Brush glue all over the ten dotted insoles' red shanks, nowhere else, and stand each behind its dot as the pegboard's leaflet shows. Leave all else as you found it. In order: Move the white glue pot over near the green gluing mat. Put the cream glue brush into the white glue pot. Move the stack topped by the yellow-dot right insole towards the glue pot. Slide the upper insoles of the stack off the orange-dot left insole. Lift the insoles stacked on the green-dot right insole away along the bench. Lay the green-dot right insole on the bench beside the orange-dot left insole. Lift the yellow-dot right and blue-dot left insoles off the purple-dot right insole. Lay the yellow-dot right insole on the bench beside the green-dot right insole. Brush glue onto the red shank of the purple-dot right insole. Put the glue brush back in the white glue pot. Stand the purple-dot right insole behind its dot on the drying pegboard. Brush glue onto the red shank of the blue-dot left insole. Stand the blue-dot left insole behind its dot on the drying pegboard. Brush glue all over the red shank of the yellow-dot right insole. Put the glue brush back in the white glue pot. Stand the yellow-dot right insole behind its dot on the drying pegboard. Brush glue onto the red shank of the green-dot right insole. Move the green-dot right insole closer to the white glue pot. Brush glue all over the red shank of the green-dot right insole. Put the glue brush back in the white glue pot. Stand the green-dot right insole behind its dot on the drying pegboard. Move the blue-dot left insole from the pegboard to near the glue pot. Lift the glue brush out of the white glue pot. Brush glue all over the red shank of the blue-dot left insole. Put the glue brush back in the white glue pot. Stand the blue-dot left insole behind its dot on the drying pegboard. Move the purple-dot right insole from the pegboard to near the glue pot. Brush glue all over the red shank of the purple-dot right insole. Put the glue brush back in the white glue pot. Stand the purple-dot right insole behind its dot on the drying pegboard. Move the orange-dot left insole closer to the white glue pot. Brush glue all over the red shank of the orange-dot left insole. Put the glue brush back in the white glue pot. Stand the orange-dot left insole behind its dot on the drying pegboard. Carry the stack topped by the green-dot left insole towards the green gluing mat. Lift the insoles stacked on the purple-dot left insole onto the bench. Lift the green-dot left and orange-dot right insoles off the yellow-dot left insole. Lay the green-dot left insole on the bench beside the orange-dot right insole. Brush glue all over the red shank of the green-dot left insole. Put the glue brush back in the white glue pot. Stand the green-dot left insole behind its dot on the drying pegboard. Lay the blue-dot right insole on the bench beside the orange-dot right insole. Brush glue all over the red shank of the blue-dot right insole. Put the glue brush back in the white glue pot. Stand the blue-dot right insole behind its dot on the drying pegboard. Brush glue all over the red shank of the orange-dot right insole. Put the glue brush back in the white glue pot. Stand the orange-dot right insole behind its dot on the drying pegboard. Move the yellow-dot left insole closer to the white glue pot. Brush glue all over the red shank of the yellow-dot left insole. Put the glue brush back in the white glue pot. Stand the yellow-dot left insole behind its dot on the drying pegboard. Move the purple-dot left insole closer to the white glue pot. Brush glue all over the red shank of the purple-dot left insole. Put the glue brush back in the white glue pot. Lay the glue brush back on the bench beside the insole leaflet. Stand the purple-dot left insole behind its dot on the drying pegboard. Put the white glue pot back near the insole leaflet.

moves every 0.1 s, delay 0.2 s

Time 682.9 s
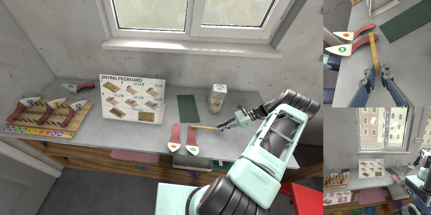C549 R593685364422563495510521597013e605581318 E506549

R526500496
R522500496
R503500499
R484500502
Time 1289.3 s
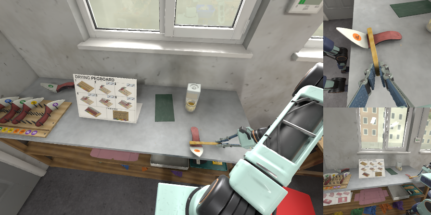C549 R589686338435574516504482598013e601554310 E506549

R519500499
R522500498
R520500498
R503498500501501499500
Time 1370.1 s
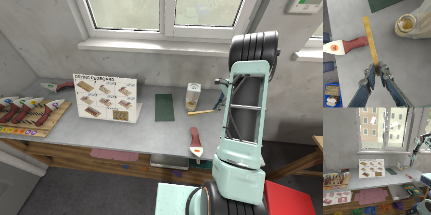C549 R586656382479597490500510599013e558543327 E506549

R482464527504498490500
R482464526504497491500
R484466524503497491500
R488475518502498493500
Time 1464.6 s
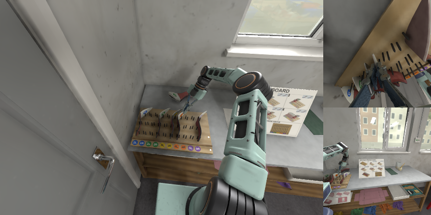C549 R542676392459586469570507429003e581578334 E506549

hold
R500498500
R500491500
R500482500500501500500
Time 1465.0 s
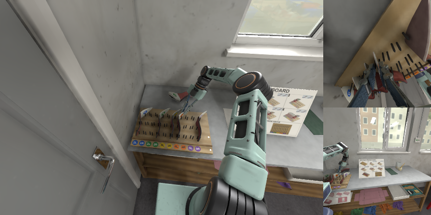C549 R542676392459586469570507429013e581578334 E506549

R501474503498506497500
R502472507497512494540
R502481512495520490540
R502491514493526487540
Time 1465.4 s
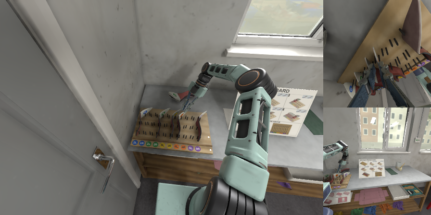C549 R542669392460586470567505426013e581573333 E506549

R502497516493529486540
R503498517494529487540
R504499517496529488500
R504500516496530488500
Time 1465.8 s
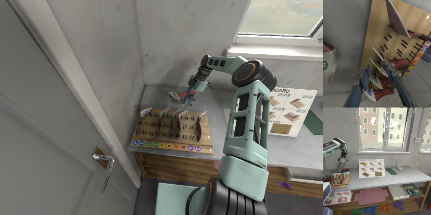C549 R543664398466591475536488407048e575567334 E506549

R503499515496530488500
R503498517497530488500
R503499516498531489500
R503500516499531490500
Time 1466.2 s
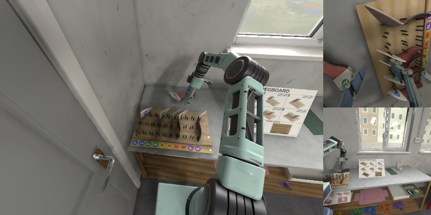C549 R545664404473594482494480402075e568565336 E506549

R503500516499531491500
R503500517500532492500
R503501516501531492500
R504501516502531492500
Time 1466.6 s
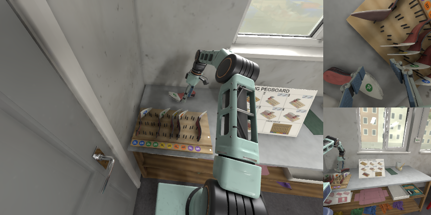C549 R546663412483598490442482421075e561563337 E506549

R503501516502531493500
R503501516503532494500
R503502516504532494500
R503502516504532495500
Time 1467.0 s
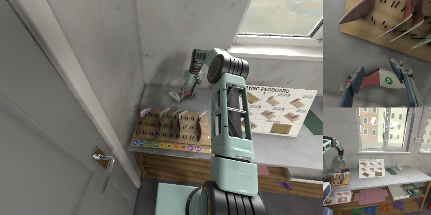C549 R548664420492600498410492457075e555564338 E506549

R503503516505531496500
R504503516506531496500
R503502516506532496500
R502502516507532497500
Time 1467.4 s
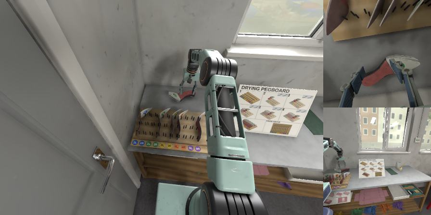C549 R549665426499600505400499498075e548566339 E506549

R503504516508532498500
R503504516509531498500
R503504517509531499500
R503505517510531499500
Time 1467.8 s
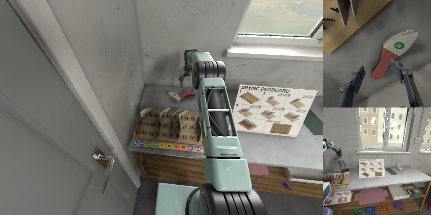C549 R550666433509599512411502546075e542570341 E506549

R503505516511530500500
R502504514511528500500
R503504511508521500500
R501503508506514500500
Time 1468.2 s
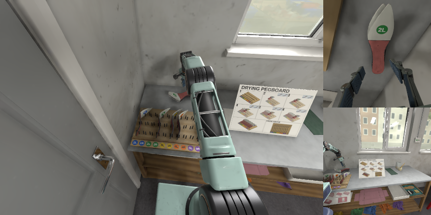C549 R551668441519596520447493584075e537576342 E506549

R501502504503507500500
hold
hold
R500500500
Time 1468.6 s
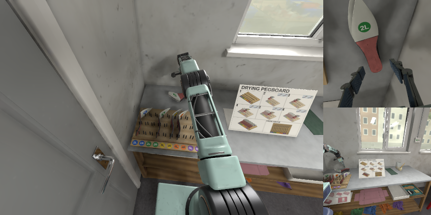C549 R552670444524594524468485594075e534581343 E506549

R500501500
R501507500
R503514499
R503520499
R503523499
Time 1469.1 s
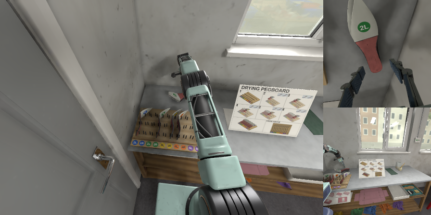C549 R552671444524594524468485593075e535581343 E506549

R501524500
R500523501
R500521500
R500516500
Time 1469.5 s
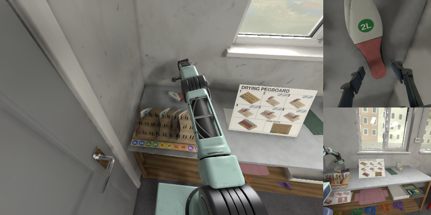C549 R554680444524594523468485594075e535588344 E506549

R500509500
hold
hold
hold
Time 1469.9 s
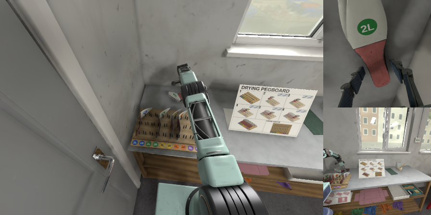C549 R554687444524594523468485594075e536594344 E506549

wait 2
R499500501
hold
R499500500
hold
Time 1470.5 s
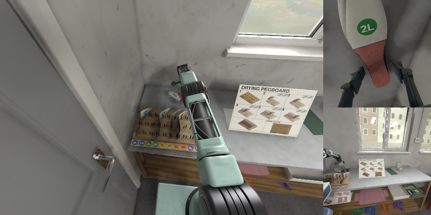C549 R553687444524594524468485593075e536594344 E506549

hold
hold
R500502500
R500504500
R501505500
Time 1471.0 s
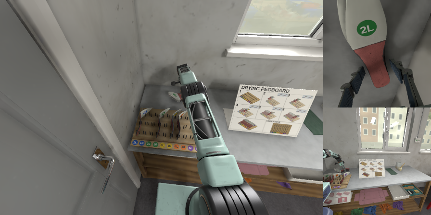C549 R553687444524594524468485593075e536594344 E506549

R501505500
R500505500
R499505500
R500500500
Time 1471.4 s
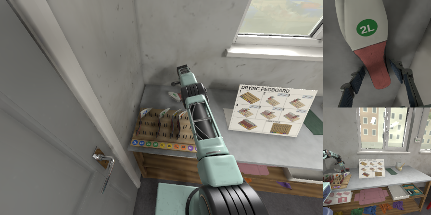C549 R553689444524594524468485593075e536596344 E506549

hold
hold
hold
hold
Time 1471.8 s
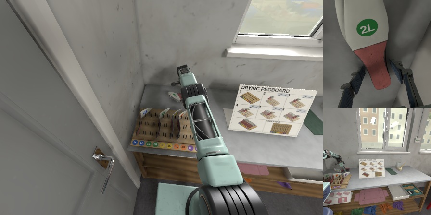C549 R553689444524594523468485594075e536596344 E506549

hold
R499499500
R499497500501501500460
R500497500501501500460
R500499500500500500460
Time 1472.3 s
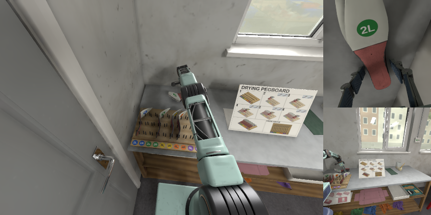C549 R553689444524594524468485594075e536596344 E506549

R500500501500500500464
hold
hold
R500500500
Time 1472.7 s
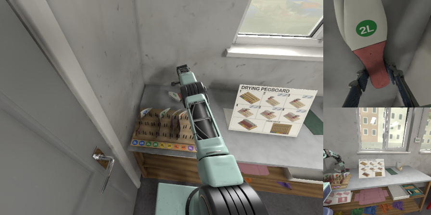C549 R553688444524594524469484594047e536594344 E506549

hold
hold
hold
R500493500
R500486500
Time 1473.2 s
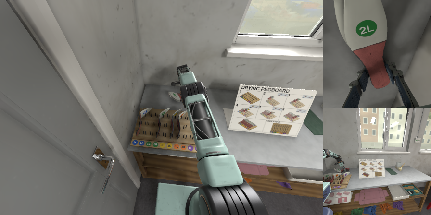C549 R553688444524594524469484594046e535594344 E506549

R500481500
R500483499
R500489500
hold
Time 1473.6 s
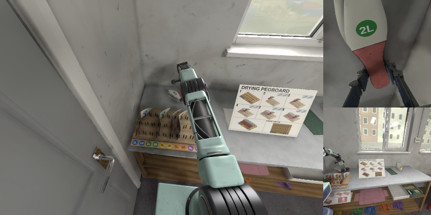C549 R553683444524594525469484594046e535590344 E506549

hold
hold
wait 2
R502491496499498501500
R505483491499496501500
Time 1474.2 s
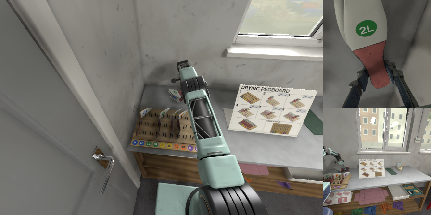C549 R553681444524594524469484594046e535588344 E506549

R512478480499493501500
R517479469498490501500
R521479461497487501500
R523480457497485501500
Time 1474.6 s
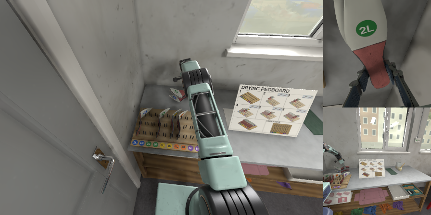C549 R556675440522594525463484592046e535574342 E506549

R524481455497485501500
R525481454497484501500
R525483454497484501500
R525485455498484501500
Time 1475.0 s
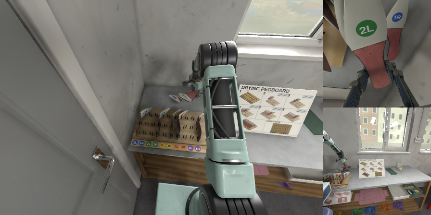C549 R566666422515595527444486582046e543549332 E506549

R525486455498484501500
R525486454498484501500
R526488453499484501500
R526489453499484501500
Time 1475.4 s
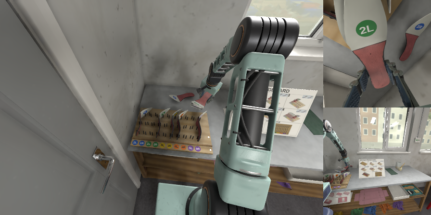C549 R577659403508595529426486565046e558533319 E506549

R526491454499484501500
R527492453500483501500
R527494453501483501500
R527495453501483501500
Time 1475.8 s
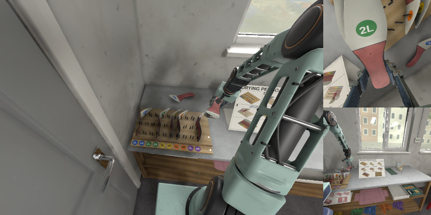C549 R588654382500596530412486545046e573524302 E506549

R526497453501483501500e532499455
R526498453501483501500e530501455
R522499462501487501500e522503464
R515501473501491500500e515503476
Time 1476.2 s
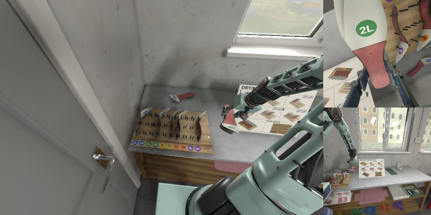C549 R600651362492595531403485520046e587521282 E506549

R508502486500495500500e508502488
R503501495
hold
hold
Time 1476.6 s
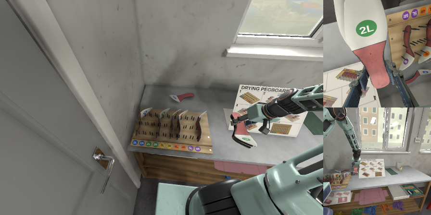C549 R607651350487594532401484505046e595522271 E506549

hold
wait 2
R501500500
hold
hold
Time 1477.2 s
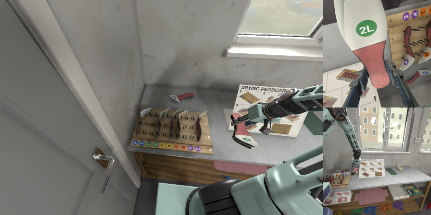C549 R607651350486594531401484505046e595522271 E506549

hold
hold
B500498500
B500496500
B500495500
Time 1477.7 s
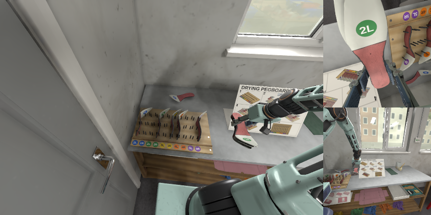C549 R608651350486594531401484505046e595522271 E506549

B500494500
B500492500
B500491500
B500491500
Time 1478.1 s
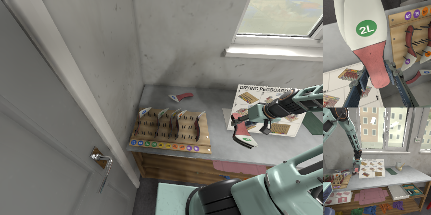C549 R608651350486594531401484505046e595522271 E506549

B500490500
B500490500
B501490500
B501491500
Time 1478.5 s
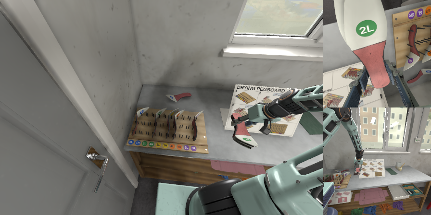C549 R608651350486594531401484505046e595522271 E506549

B500491500
B500492500
B500493500
B500494500
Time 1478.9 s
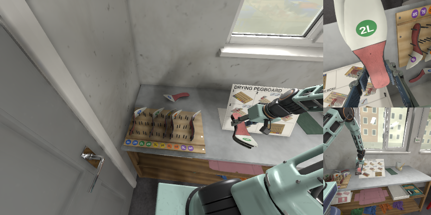C549 R608651350486594531401484505046e595522271 E506549

B500495500
hold
hold
B500499500
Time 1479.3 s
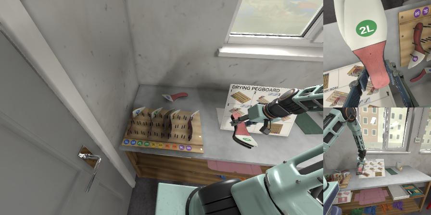C549 R608652350486594531401484505046e595522271 E506549

B500498500
B500496500
B500495500
B500493500
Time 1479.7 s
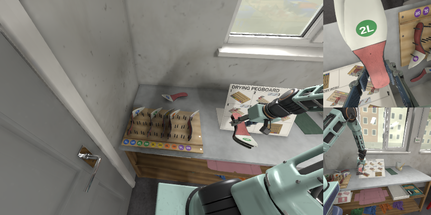C549 R608652350486594531401484505046e595522271 E506549

B500492500
B500491500
B500491500
B500490500
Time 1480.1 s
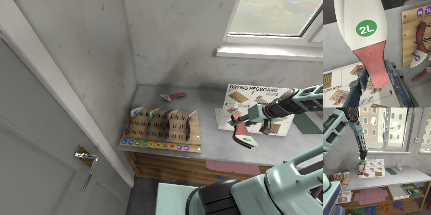C549 R608652350486594531401484505046e594522271 E506549

B500490500
B500490501
B501491501
B501491500
